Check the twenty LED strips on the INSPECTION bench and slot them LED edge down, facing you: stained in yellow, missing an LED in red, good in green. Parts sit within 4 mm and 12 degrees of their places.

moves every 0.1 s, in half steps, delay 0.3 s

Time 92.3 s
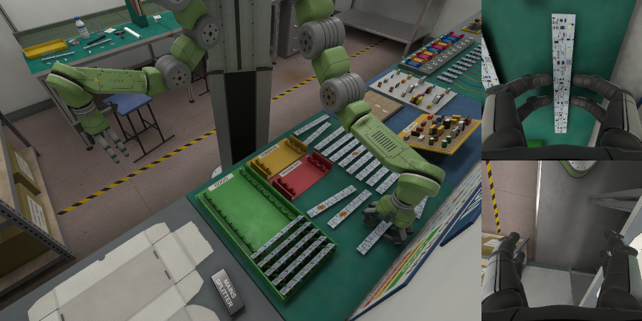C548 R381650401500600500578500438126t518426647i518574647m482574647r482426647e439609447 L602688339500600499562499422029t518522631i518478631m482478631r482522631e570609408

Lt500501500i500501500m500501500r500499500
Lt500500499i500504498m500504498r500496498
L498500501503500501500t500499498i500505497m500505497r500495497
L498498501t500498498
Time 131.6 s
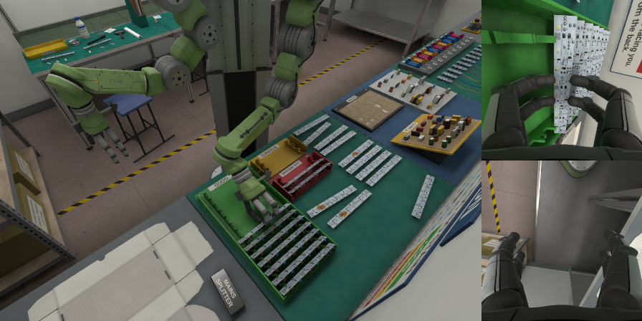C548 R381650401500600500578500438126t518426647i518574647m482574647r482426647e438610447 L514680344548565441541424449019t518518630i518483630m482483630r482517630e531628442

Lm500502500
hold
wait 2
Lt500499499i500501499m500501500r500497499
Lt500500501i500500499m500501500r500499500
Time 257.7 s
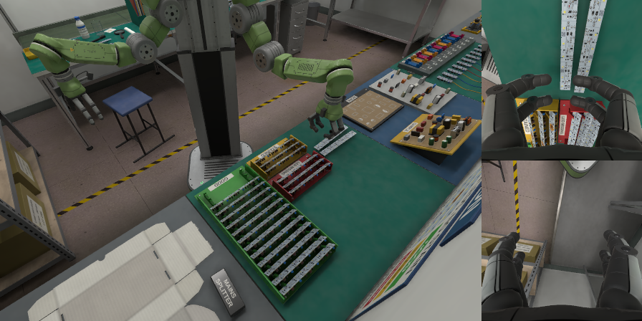C548 R341650451500600500578500437126t518426647i518574647m482574647r482426647e398609498 L576673435500600499565500424029t518522631i518478631m482478631r482522631e524620492

L539512530
L530508522
L516504514
hold
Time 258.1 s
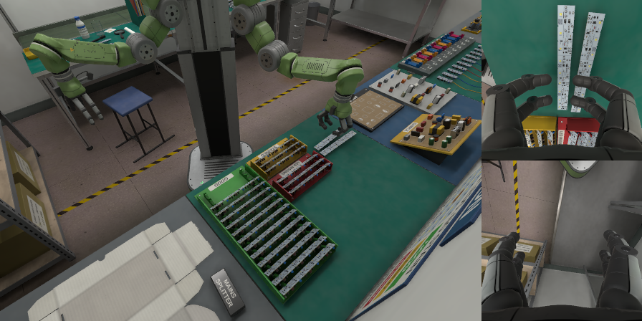C548 R341650451500600500578500437126t518426647i518574647m482574647r482426647e398609498 L587676443499600500565500424029t518522631i518478631m482478631r482522631e529619492

hold
hold
hold
hold
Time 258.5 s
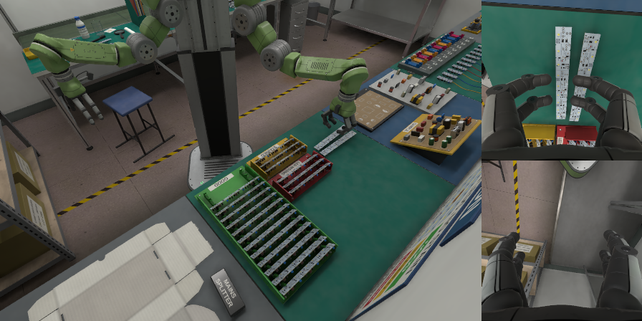C548 R341650451500600500578500437126t518426647i518574647m482574647r482426647e398609498 L592678446500600500565500424029t518522631i518478631m482478631r482522631e531619492

hold
L498498501
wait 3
L497510499
L495522499
L493534497
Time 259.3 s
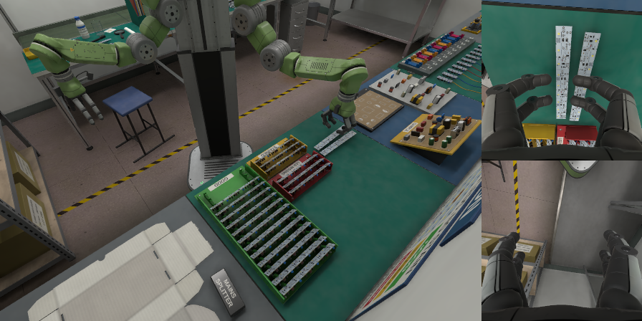C548 R341650451500600500578500437126t518426647i518574647m482574647r482426647e398609498 L592678446500600500565500424029t518522631i518478631m482478631r482522631e530619492

L495538499
L497534499
L498526501
L498514501
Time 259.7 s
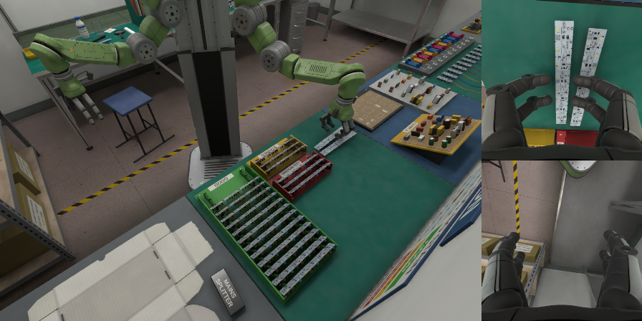C548 R341650451500600500578500437126t518426647i518574647m482574647r482426647e398609498 L591683445500600500565500424029t518522631i518478631m482478631r482522631e530620492

hold
hold
hold
Lt501501501r500501501
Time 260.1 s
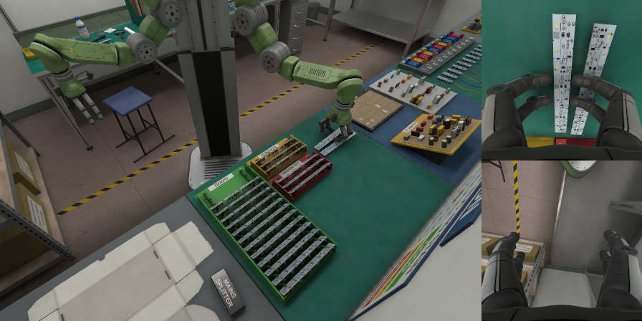C548 R341650451500600500578500437126t518426647i518574647m482574647r482426647e398609498 L591687445500600500565500424028t518522630i518478631m482478631r482521630e530621492

hold
Lr500502501
hold
hold
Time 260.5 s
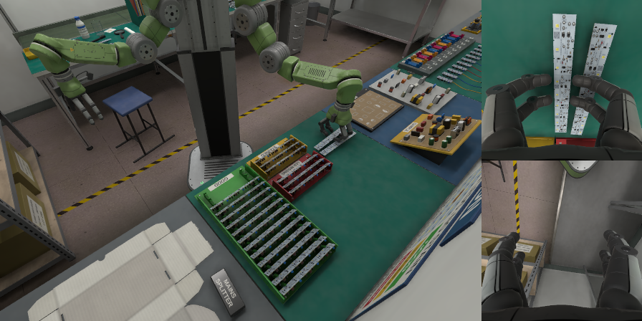C548 R341650451500600500578500437126t518426647i518574647m482574647r482426647e398609498 L591687445500600499565499424028t518522630i518478631m482478631r482521630e530621492

L499504503t500495501i500505500m500505500r500496501
L502506503t500495500
Li500505500m500505500r500495500
Lt500497500i500505500m500505500r500495500
Lt500501500i500503499m500503499r500498500
